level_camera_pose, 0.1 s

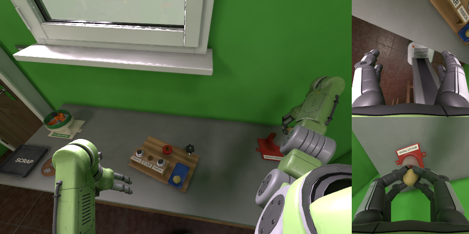R 560 590 466, 0 100 0, -91 0 41, 12, tips 19 -14 147, 18 14 147, -18 15 146, -18 -15 146. L -247 598 183, 0 100 0, 98 0 22, 126, tips 18 74 147, 18 -74 147, -18 -74 147, -18 74 147. Base. Camera 801, 0 73 68, 100 0 0
R640648367500600500409500541012t500500500i500500500m500500500r500500500 L438650296500600500598500522126t500500500i500500500m500500500r500500500 B500500500

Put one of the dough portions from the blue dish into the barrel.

R638646366500600499409501541032t500489499i500511500m500511500r500489500
